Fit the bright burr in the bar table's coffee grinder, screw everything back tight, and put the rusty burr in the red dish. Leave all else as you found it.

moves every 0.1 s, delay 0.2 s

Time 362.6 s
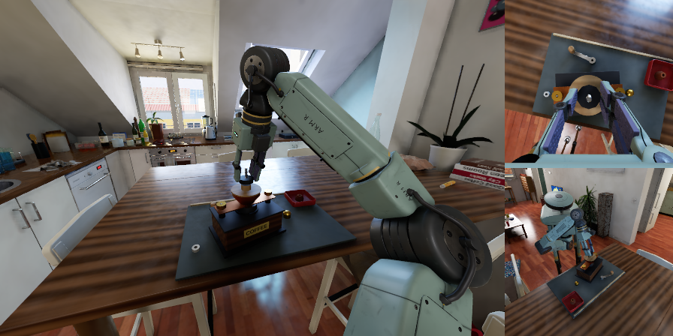C518 R495539356484593533590499544038e560544299 E513519

R499499501500541500500e487474489
R500499500501535500500
R500499500501523500511e490487498
R500499501500504500500
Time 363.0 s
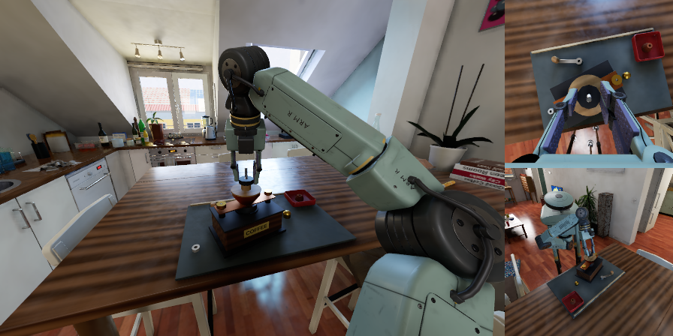C518 R495540356501593537600500498038e558536295 E513519

R500499500500484500500
R500501500500465500500
R500501500500451500500
R500501501499446500500e511526511
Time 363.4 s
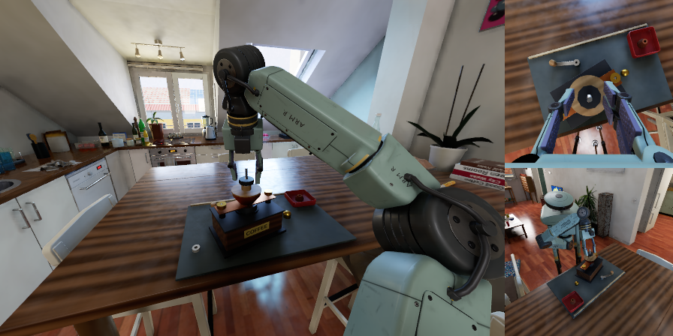C518 R495539356499593537600499503049e557536295 E513519

R500501501499445500500e506516507
R500501500500445500500e500510507
R500501500500444500500e494506510
R500501500500445500500e488500512
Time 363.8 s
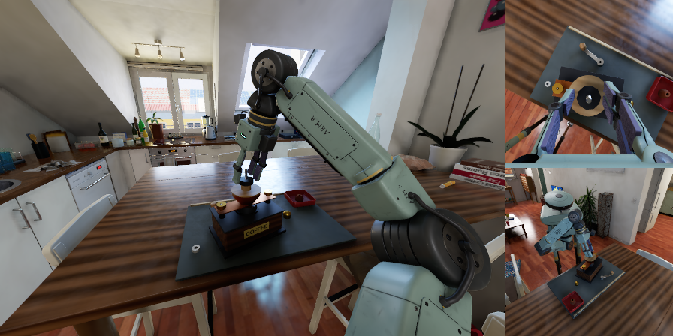C518 R495540357473593525568500574049e561546300 E513519

R500500500500447500500e485486504
R500500500500458500500e486477496
R500499500500472500488e489476491
R500500500500494500500
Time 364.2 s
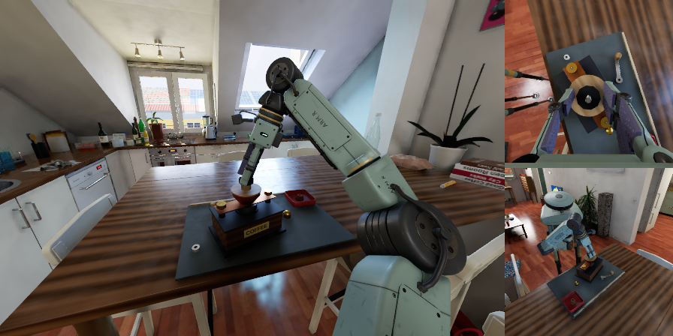C518 R495540357463593498496500600049e557545303 E513519

R500501500501516499500
R501501500501536499500e518495477
R500500499501549500500e520500478
R500500499501554501500e517503483
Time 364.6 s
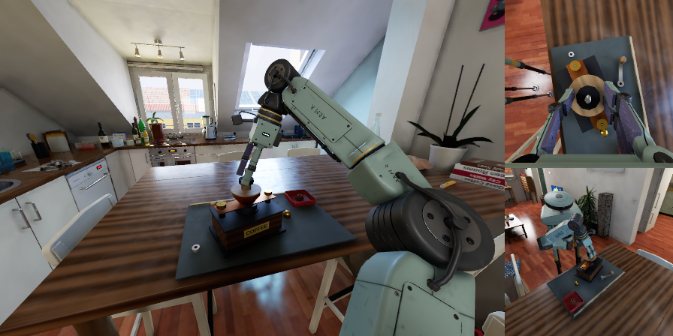C518 R495540357464593499498500600049e556538298 E513519

R500500500501555501500e510501489
R500500500500556500500e503496494
R500500500500556500500e495490497
R500500501500556500500e488485498
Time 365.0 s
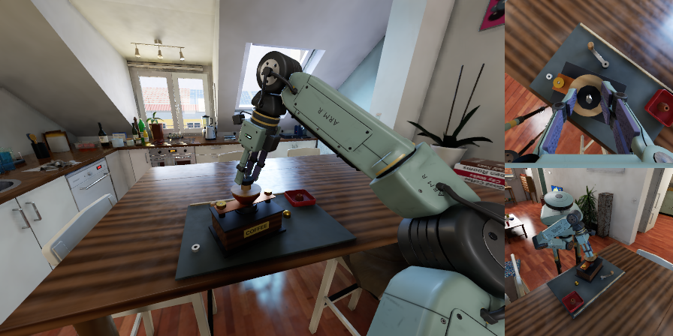C518 R495540356474593526570499572041e563538291 E513519

R500500500501553500500e483488506
R500500500501543500500e483495513
R500499501500527500510e487500514
R500499500500506500509
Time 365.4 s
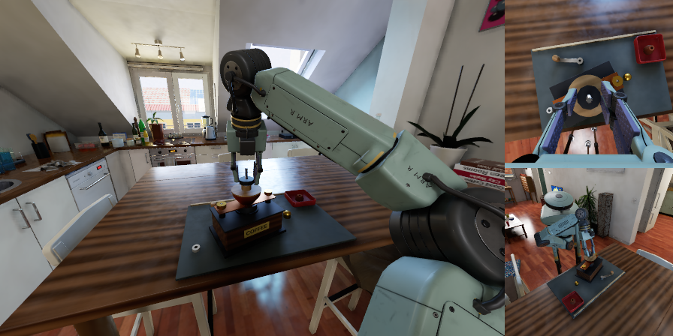C518 R495540356500593538600499501040e559533291 E513519

R500500500500484500500
R501501500500465500500e513525511
R500501500499451500500
R500501500499445500500e511526511
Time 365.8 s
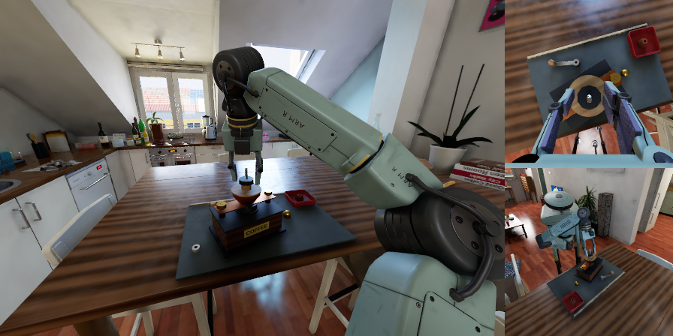C518 R495540357500593538600499502049e557535295 E513519

R500500500499444500500e507515505
R500499500499444500500e501509506
R499500501499445500500e494505510
R500501501500445500500e488501512
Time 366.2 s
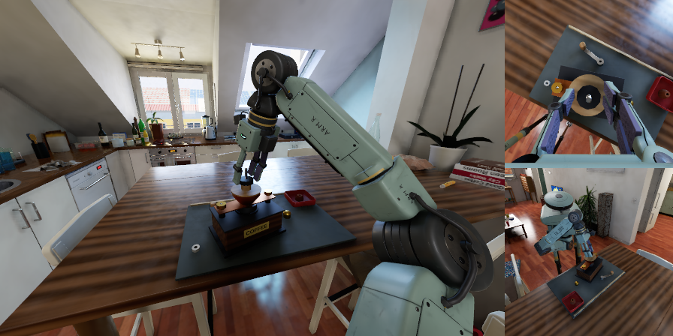C518 R495540356473593525568499574049e561546299 E513519

R500500500500446500500e485488505
R500499499500458500500e486478496
R500499499500471500500e489477492
R500500500500485500500
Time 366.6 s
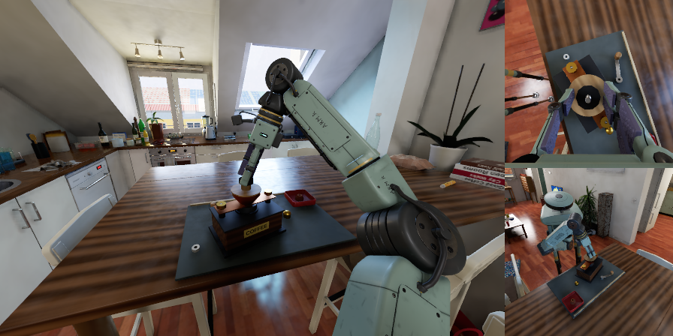C518 R495540357463593498496500600049e557545303 E513519

Re498495498
hold
hold
R500500499501510500488
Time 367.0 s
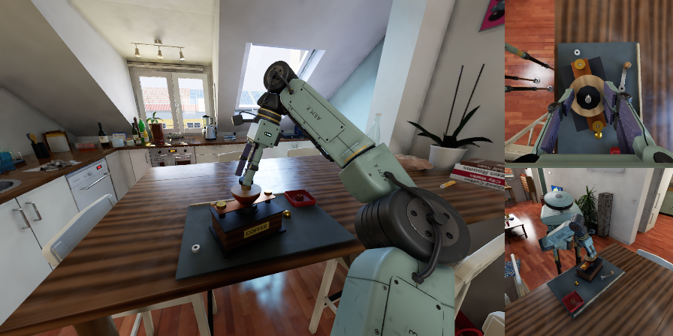C518 R495540357464593491477501597049e554539301 E513519

R500500500501521501500
R501500499501536501500e519498478
R500500499500549500500e519502480
R500500500500555500500e516503484
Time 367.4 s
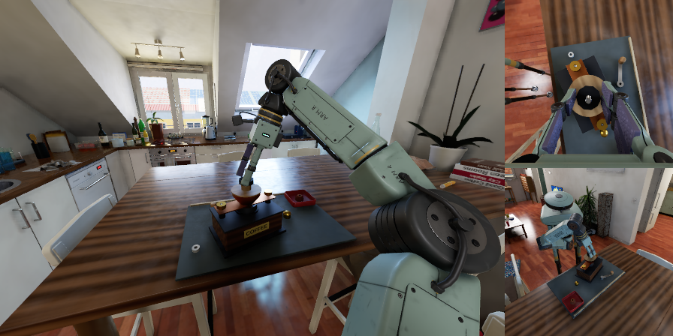C518 R495540357463593500498500600041e557538298 E513519

R500500499500555501500e510500488
R500500499500556501500e503494490
R500500500499555500500e494490496
R500500500499555500500e487489504
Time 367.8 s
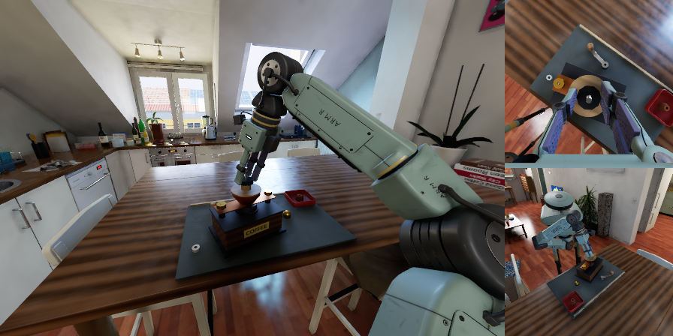C518 R495540357473592527570499571040e563538290 E513519

R499500499500553500500e483489509
R500500499500542501500e484493512
R500499499500528501510e487498513
R500499499500505501508
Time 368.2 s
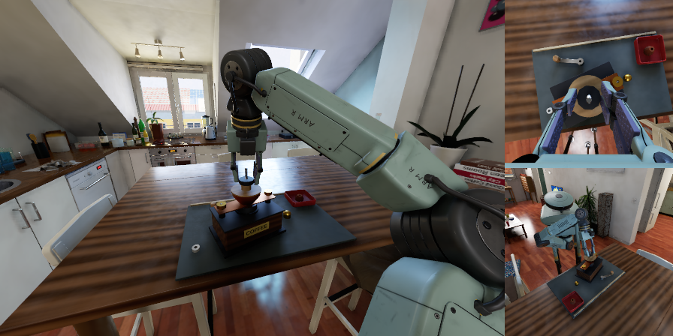C518 R495540356500592538600499501040e559534291 E513519

R499499499500484500500
R499499499499464500500
R500499499499451501500
R500500500499445500500e511528512
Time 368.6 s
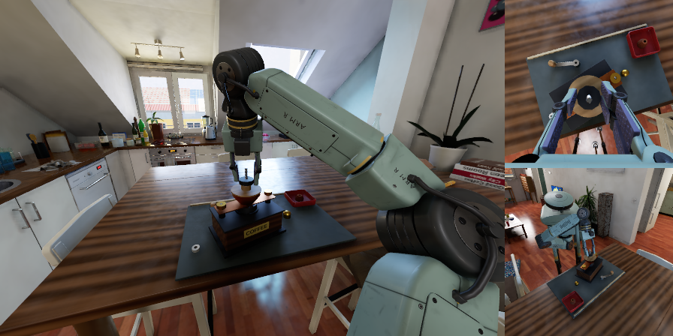C518 R495540356500592538600499503041e557535294 E513519

R501501501500445500500e506517507
R500500501500445500500e501510507
R500500500500445500500e494505510
R500501500500444499500e488499512
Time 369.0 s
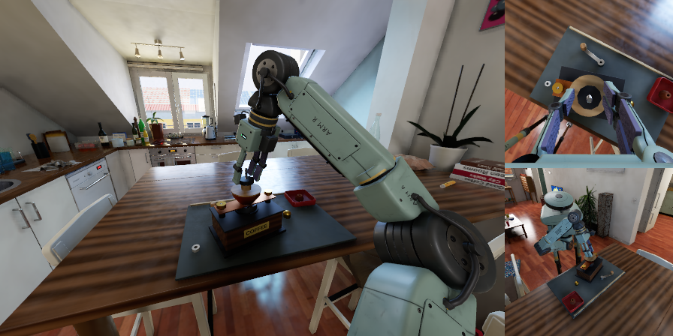C518 R495540356472593526568500573049e562546299 E513519

R500501500500447499500e484489507
R499499500500458500500e485481499
R500499500500474500489e490479493
R500500500501495500500e500484488
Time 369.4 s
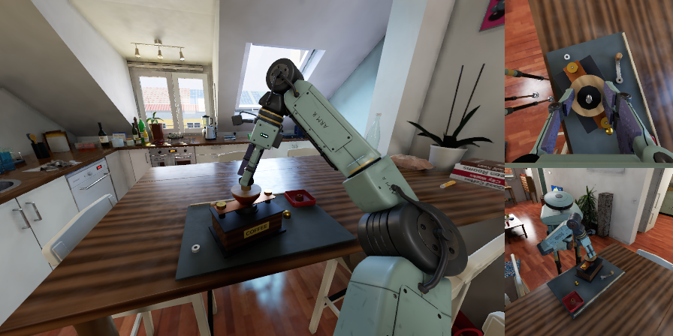C518 R495540356463593498495500600049e557545303 E513519

R500500500501515500500
R501501500500535500500e517494477
R501500500500549500500e519498477
R501500499500555500500e516502482
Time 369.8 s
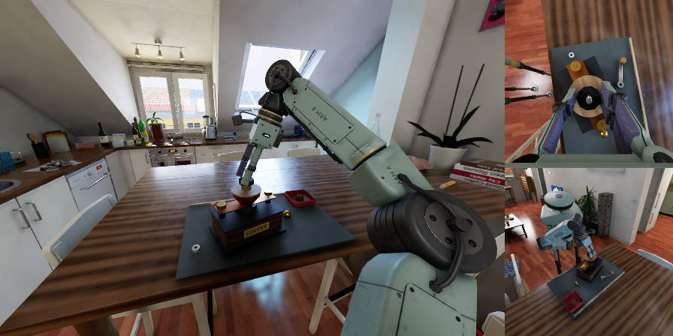C518 R495540356462593499498500600040e557539298 E513519

R501500499500557500500e510501488
R501500499500557500500e503497493
R500500499500555500500e495489495
R500500499500556500500e488485498
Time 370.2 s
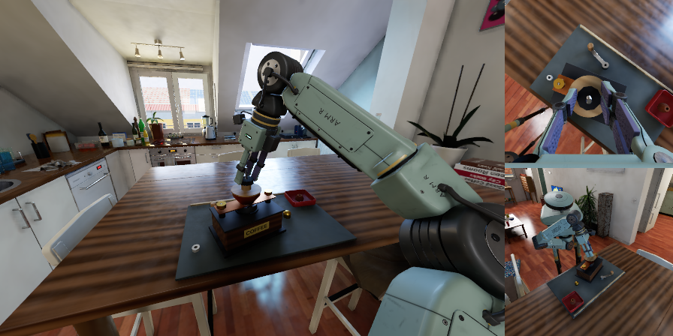C518 R495540357473593527570500572040e563538290 E513519

R500500498500555500500e483487507
R500500498500544500500e483494514
R500500498500528500509e487500515
R500500499499506500500
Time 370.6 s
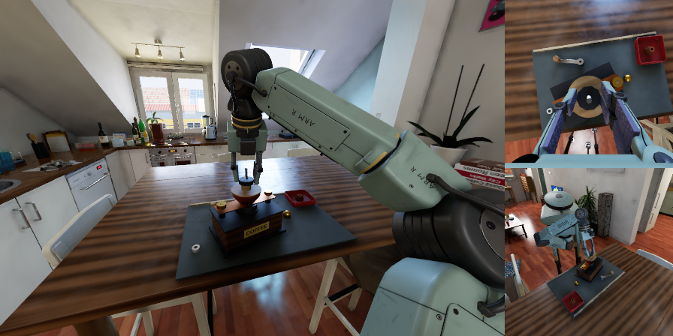C518 R495540357500592538600500501040e559533290 E513519

R500500500499485501500
R500500500500465500500
R500500500500451500500
R500500500500445500500e511528512
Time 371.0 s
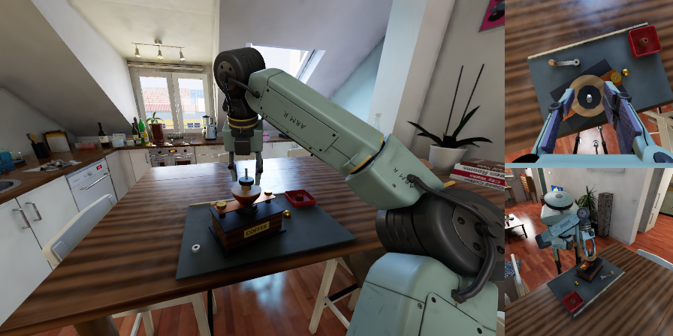C518 R495540356499593537600500502049e557535295 E513519

R500501500500444500500e507518507
R500500500500445500500e500512509
R500500500500445500500e494505511
R500501501500444499500e488497510
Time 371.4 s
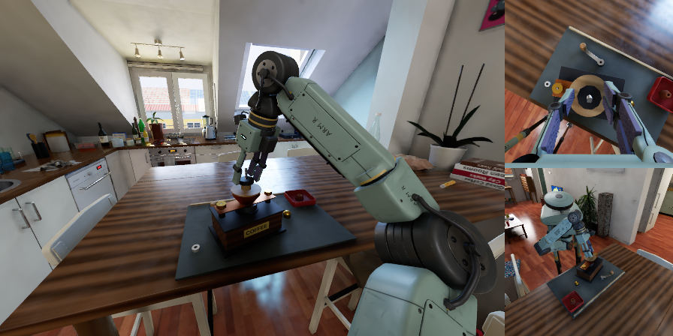C518 R495540356472593526568500574049e562546299 E513519

R500500500500446499500e484487507
R500499500500457500500e485481500
R500499500500472500500e489480494
R500500500501485500500
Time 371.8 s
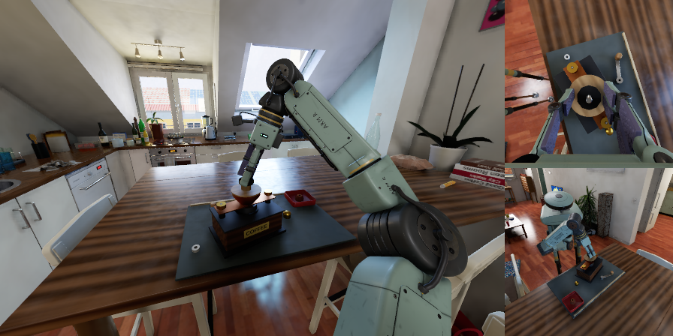C518 R495540356463593498496500600049e558546303 E513519

R500500500e498495497
Re501498497
hold
R500500500500502500488
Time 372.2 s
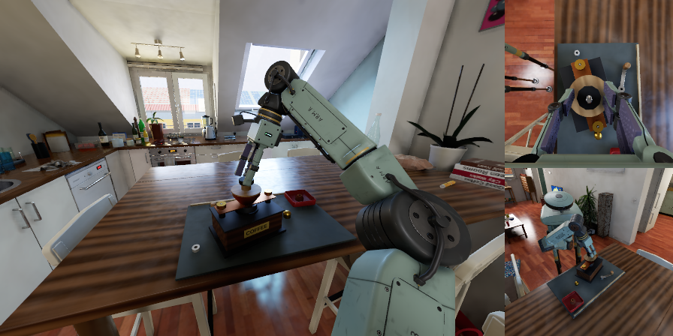C518 R495540356463593492476499597049e555540301 E513519

R500500501499510500500
R500500501499520499500
R500500500500536499500e516494478
R499500500501549500500e520498477
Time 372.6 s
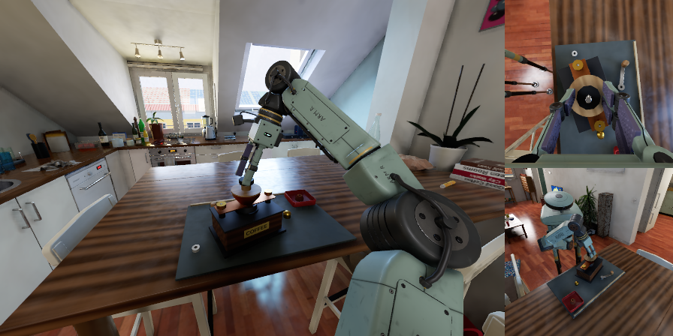C518 R495540357463593494486500599043e555539300 E513519

R499500500501554500500e517502482
R499500500500556500500e509500489
R499500500500555500500e502497494
R499500500500556500500e495490495
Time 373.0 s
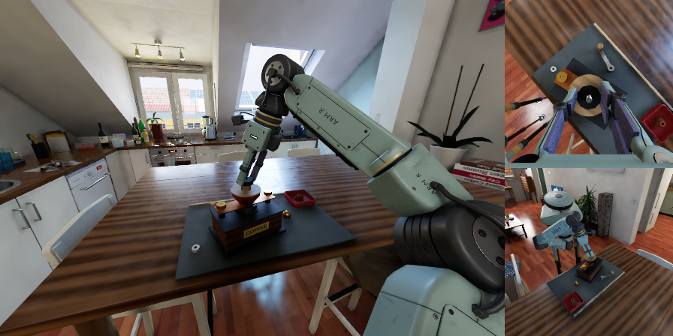C518 R495540357469593520554499584038e562538292 E513519

R499500501500556501500e488486498
R499500501500553501500e483488507
R499500501500543500500e483494514
R499500500500527500511e487500515
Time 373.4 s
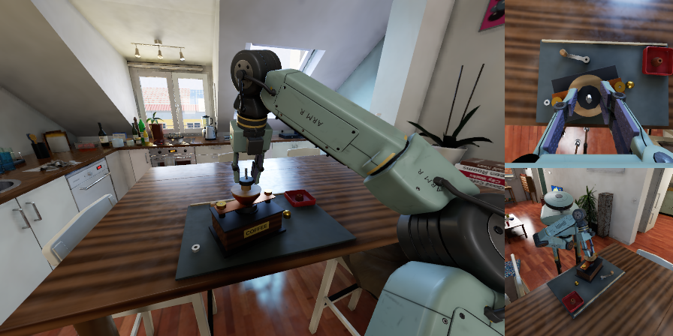C518 R495540357494593537598500517038e561534290 E513519

R499500500500505500500
R499500500500484500500
R501500500500465501500
R501500500499451501500e514534516
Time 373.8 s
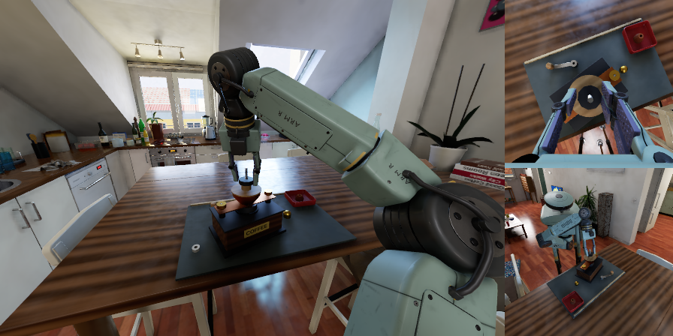C518 R495540356504593537600499491045e556534294 E513519

R501500501499446500500e511527512
R500501501500444500500e507516506
R500500500500445500500e501509506
R500500500500444500500e494505510
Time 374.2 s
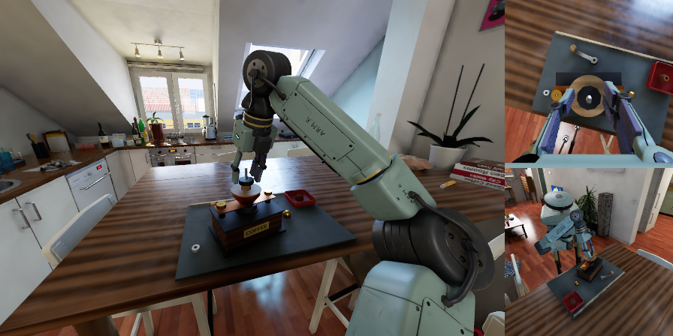C518 R495540357479593530582500558049e561545299 E513519

R500500501500443500500e487499512
R500500500500447500500e484488507
R499500499500459500500e486480499
R500499499500473500488e490477492
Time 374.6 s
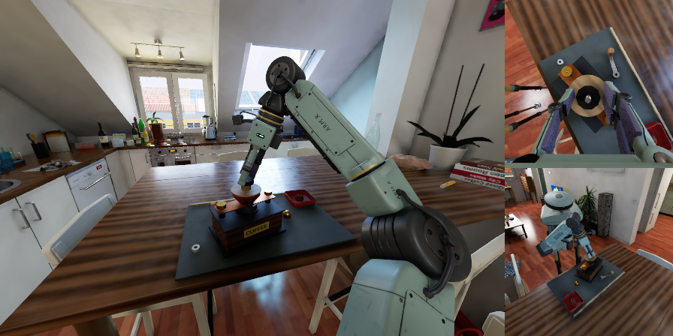C518 R495540357463593504513500599049e559547302 E513519

R500500500501495500500
R500500500501515499500
R500501500500535499500e516493476
R500500500500549500500e519496475
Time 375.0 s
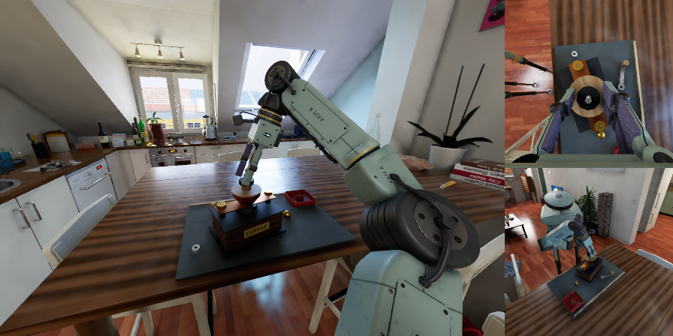C518 R495541357463593495487500599043e555540300 E513519

R500500500500554500500e516501481
R500500500500555500500e510500488
R500500500500556500500e503497493
R500500500500556500500e496494499
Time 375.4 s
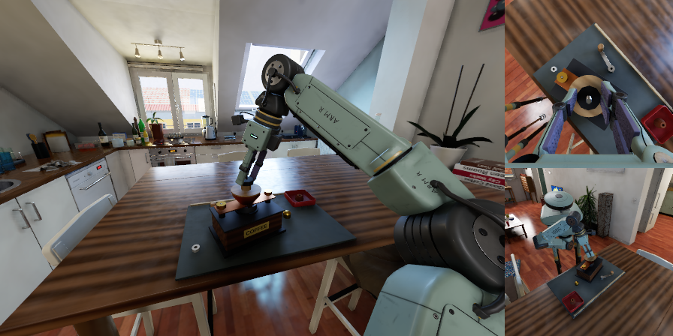C518 R495540357469593520554500584040e562538291 E513519

R500500499500555500500e489488500
R500500499501554500500e483487506
R499500499500543499500e483493512
R499500499500528499510e486499515
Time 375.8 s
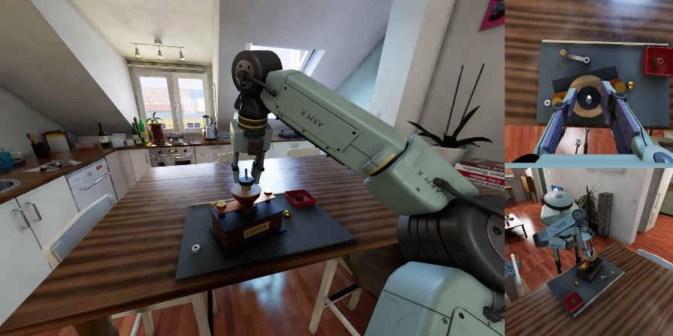C518 R495540357493593537598500518040e561535290 E513519

R499500499500505500509
R499500499500484500500
R501500500499465500500
R501500501499452500500
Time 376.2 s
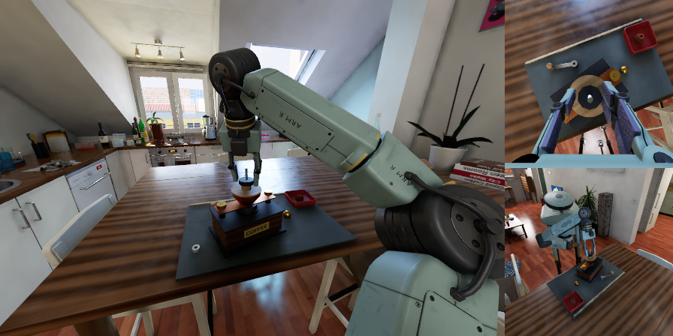C518 R495540356503592538600500492048e556534294 E513519

R500501501499446500500e510527512
R500501500500445500500e506517507
R500500500500445500500e501510507
R500500500500445500500e494504510
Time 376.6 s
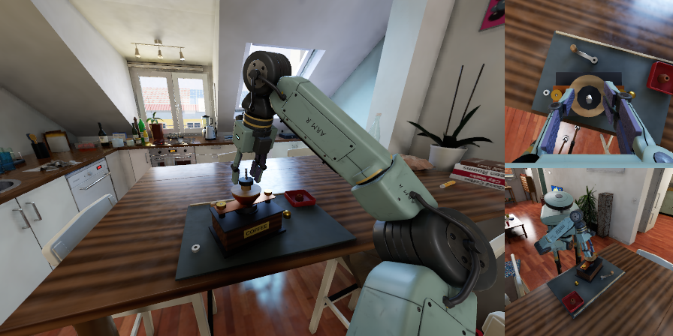C518 R495541356478593530581500558049e561545299 E513519

R500500501500444500500e488498511
R500500500500447500500e484488507
R499500500500457500500e485481500
R500500500500471500500e488479494
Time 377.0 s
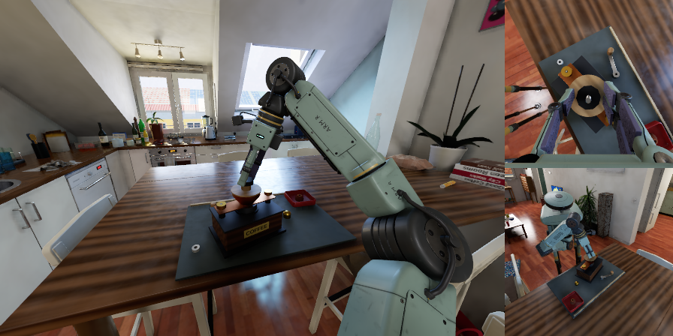C518 R495541357463593505514500599049e559547302 E513519

R501499499501486500500
hold
R500500500
hold
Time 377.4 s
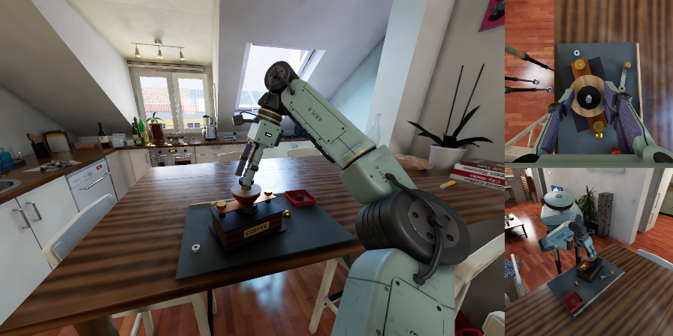C518 R495540356463593491477500597049e554540302 E513519

hold
hold
R500501501500509499488
R500501501499521499500e510491483
R500500500500536500500e517492476
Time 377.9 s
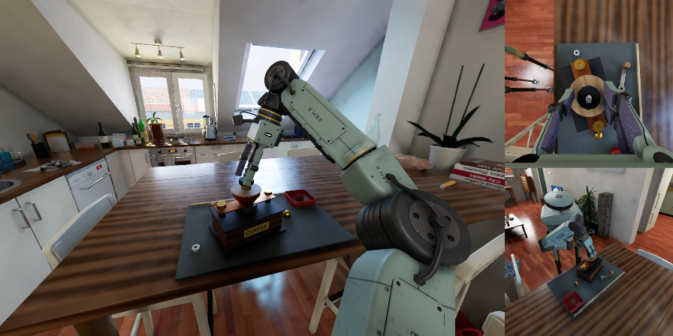C518 R495540357463593492479500598049e555540301 E513519

R500499499501549500500e520498477
R500500500501555500500e516501482
R500500500500555500500e509500488
R500500500500555500500e502497494
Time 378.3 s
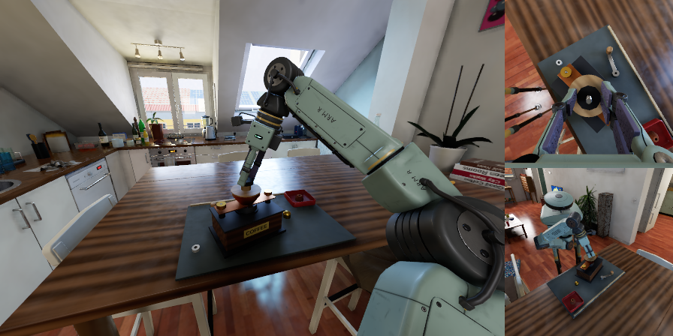C518 R495541357466593513536500593041e561538293 E513519

R500500500501555500500e496494499
R500500500501556500500e489486499
R500500500500553500500e483485505
R499500500500542500500e482492512
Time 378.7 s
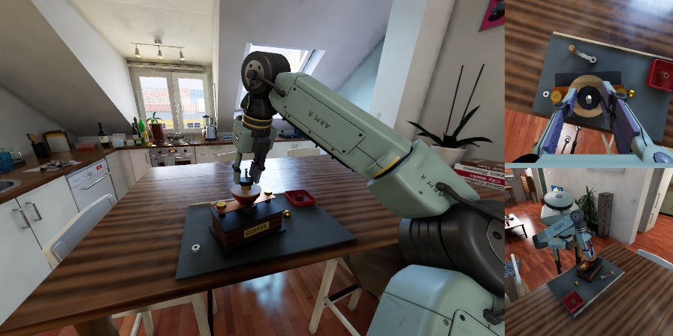C518 R495541357486593535593500538040e562537290 E513519

R499500500500526499510e486499514
R499500500500505500508
R499500500500485500500
R501500500499465500500e512525511
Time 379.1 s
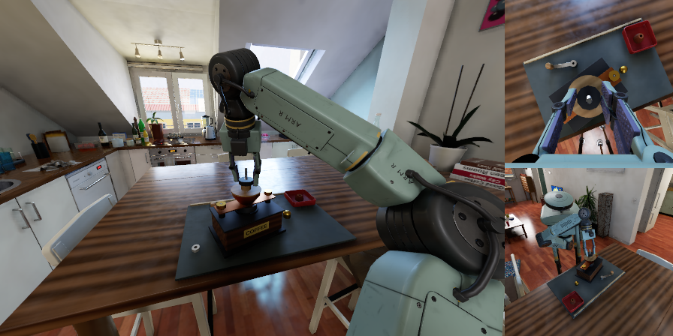C518 R495541357506593537599499487044e556533293 E513519

R501500500499452500500
R500501501499446500500e511526511
R500500500500445500500e507514505
R500499499500445500500e501511508
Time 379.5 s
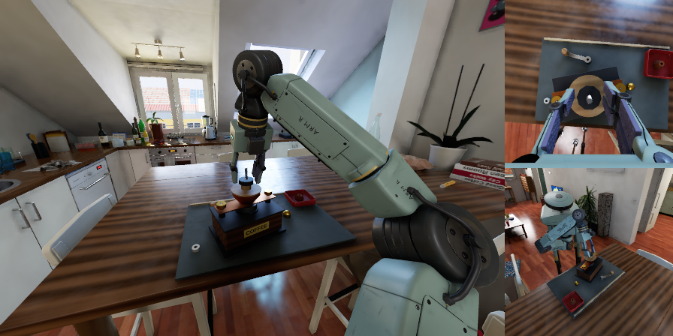C518 R495541357485593534591500541048e560542298 E513519

R500500500499445500500e493506511
R500501501499445500500e488498510
R500500500500447500500e485487505
R500499500500458500500e486480498
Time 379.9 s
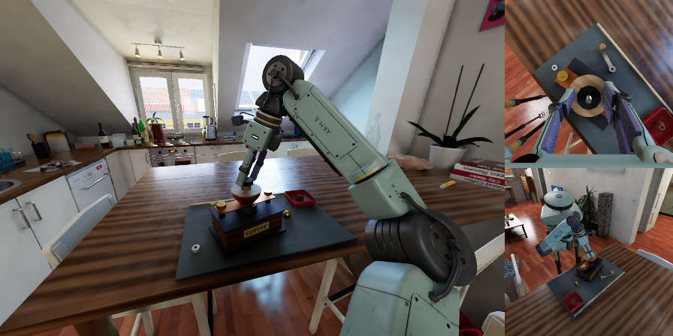C518 R495541357465593511532500595048e560547302 E513519

R500500500500473500489e490478492
R500500500500495500500
R500500500501516500500e509489481
R500500500501536500500e518493475
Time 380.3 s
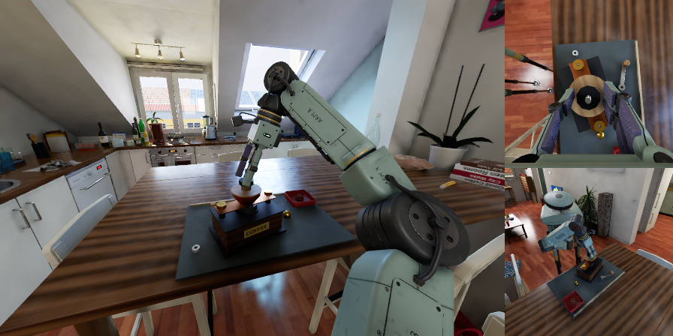C518 R495541357464593492480501598048e555541302 E513519

R501500500501549500500e520498476
R501501500500555500500e517501482
R501501500500556500500e510500488
R500501500500556499500e503497493
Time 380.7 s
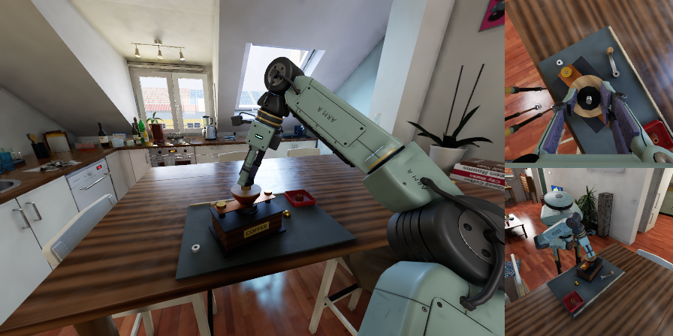C518 R495541357465593513535500594039e561538293 E513519

R500501500500556499500e495494499
R500501500500555500500e489487500
R500501500500554500500e483488506
R500500500500542500500e483494513
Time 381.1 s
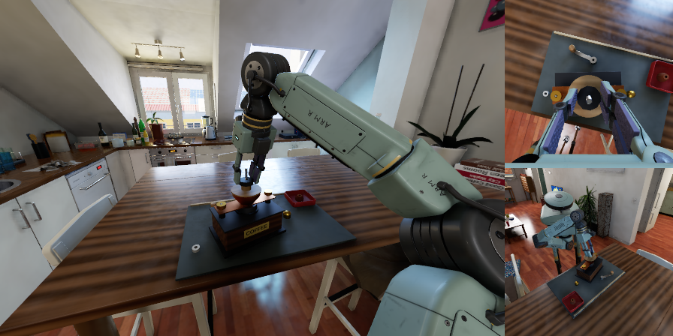C518 R495541357486593534593499538038e562536290 E513519

R499500499500528500510e487501515
R499500499500505500500
R499500499500484500500
R501500500500465501500
